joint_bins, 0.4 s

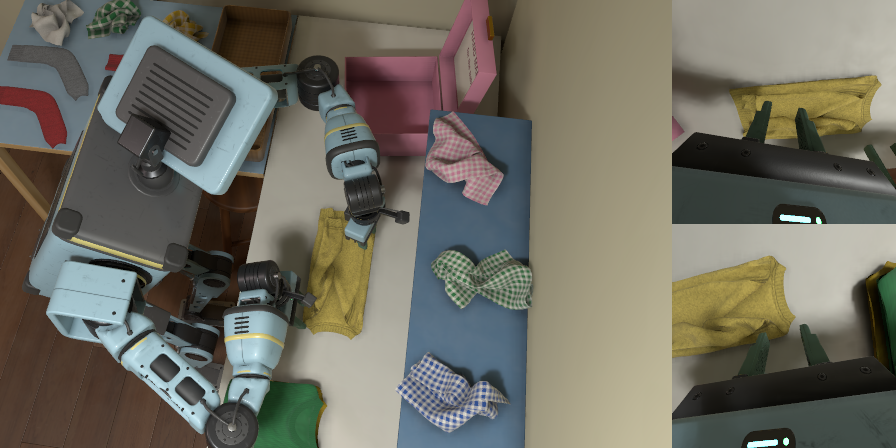R joints 112 39 -91 136 59 -92 96, 419 -130 860, 38 0 -93, 0 -100 0, 44. L joints 120 20 -87 90 86 -92 50, 544 60 906, 7 0 -100, -33 -94 -3, 34. Torso joints 366. Base. Camera 578 -639 2399, -7 43 -90, 99 13 -1

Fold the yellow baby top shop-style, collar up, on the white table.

125 128 119 125 119 134 129 102 125 96 127 103 121 130 160 89 127 128 128 128
